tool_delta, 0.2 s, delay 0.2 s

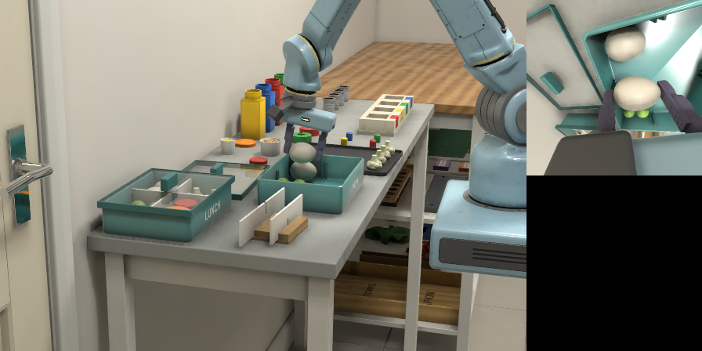R 56 431 1712, -16 99 5, 94 17 -31, 55. Base. Camera 516, 0 28 96, 100 0 0

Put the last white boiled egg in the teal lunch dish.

R501501544500500500498
